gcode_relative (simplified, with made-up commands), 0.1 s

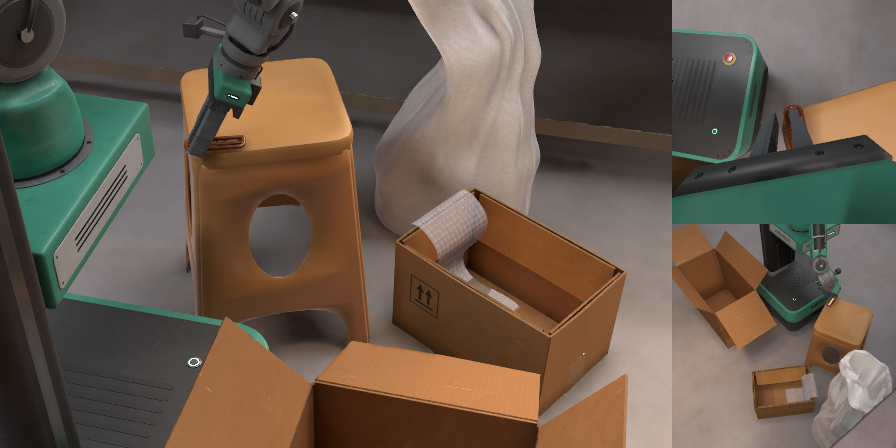R 407 -68 468, -14 43 -89, 94 34 2, 20. Camera -799 -585 1385, 75 19 -64, 24 -97 0

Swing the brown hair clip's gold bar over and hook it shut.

G91 G1 X3.7 Y-5.2 Z6.3 A0.4 B0.3 C0.3 S51.9
